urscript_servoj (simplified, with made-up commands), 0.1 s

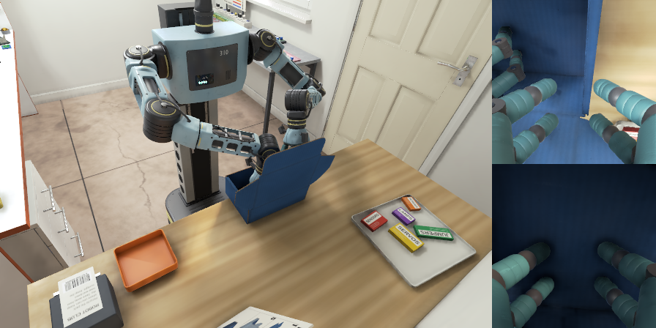R joints 81 13 -102 76 85 -75 -30, 491 -18 798, 0 0 -100, -9 100 0, 41, tips 19 -29 131, 19 29 131, -19 28 131, -19 -28 131. L joints 44 36 -49 116 45 -94 -35, 493 116 894, 37 -13 -92, 6 99 -11, 31, tips 18 25 130, 19 -23 130, -19 -23 130, -19 23 130. Torso joints 660. Base. Camera 982 -432 1513, -62 43 -66, 53 85 5
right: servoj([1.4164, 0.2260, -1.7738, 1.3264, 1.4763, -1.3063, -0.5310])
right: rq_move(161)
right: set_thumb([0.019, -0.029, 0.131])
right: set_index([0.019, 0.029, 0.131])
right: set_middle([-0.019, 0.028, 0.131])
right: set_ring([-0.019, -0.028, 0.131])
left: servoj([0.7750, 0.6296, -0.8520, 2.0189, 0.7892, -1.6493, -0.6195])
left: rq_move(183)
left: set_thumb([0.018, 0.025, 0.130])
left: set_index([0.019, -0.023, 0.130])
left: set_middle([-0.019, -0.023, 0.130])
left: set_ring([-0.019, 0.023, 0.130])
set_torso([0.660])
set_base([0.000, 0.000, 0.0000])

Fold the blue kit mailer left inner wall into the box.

right: servoj([1.4040, 0.2243, -1.7810, 1.3199, 1.4693, -1.2934, -0.5352])
right: rq_move(195)
right: set_thumb([0.019, -0.028, 0.131])
right: set_index([0.019, 0.026, 0.131])
right: set_middle([-0.019, 0.028, 0.132])
right: set_ring([-0.019, -0.027, 0.131])
left: servoj([0.7954, 0.5527, -0.7221, 1.8192, 1.1371, -1.6951, -0.7273])
left: rq_move(164)
left: set_thumb([0.018, 0.028, 0.131])
left: set_index([0.019, -0.028, 0.132])
left: set_middle([-0.019, -0.028, 0.131])
left: set_ring([-0.019, 0.028, 0.131])
